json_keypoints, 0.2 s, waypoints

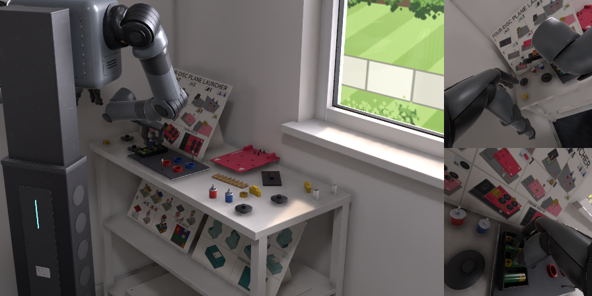R 493 -53 34, -1 -3 -100, 56 -83 1, 2, tips 16 33 123, 25 59 124, 6 45 64, -14 43 56. L 419 180 194, 0 0 -100, -94 34 0, 96, tips 17 13 122, 29 -106 123, 6 -107 125, -18 -107 121. Base. Camera -1542 -1036 849, 89 31 -34, 33 -94 0
{"right": {"points": [494.8, -50.0, 154.2, 486.9, -43.8, 34.1, 499.3, -62.3, 34.4], "thumb": [16.3, 33.0, 123.0], "index": [24.6, 58.9, 124.3], "middle": [5.6, 44.7, 63.8], "ring": [-13.6, 43.2, 56.4]}, "left": {"points": [419.1, 180.4, 314.2, 364.1, 200.0, 194.5, 473.1, 160.4, 194.0], "thumb": [16.9, 12.7, 121.9], "index": [29.1, -106.0, 123.5], "middle": [5.6, -107.0, 124.6], "ring": [-18.0, -107.0, 121.0]}, "base": [0.0, 0.0, 0.000]}

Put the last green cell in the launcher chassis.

{"right": {"points": [494.8, -50.0, 154.7, 485.4, -41.7, 34.6, 500.7, -64.3, 34.9], "thumb": [16.2, 29.8, 123.3], "index": [24.6, 61.9, 124.4], "middle": [5.6, 44.2, 64.1], "ring": [-13.5, 43.3, 56.4]}, "left": {"points": [419.3, 180.5, 314.2, 364.2, 200.1, 194.4, 473.3, 160.5, 194.0], "thumb": [16.8, 12.6, 122.0], "middle": [5.6, -106.9, 124.6]}}
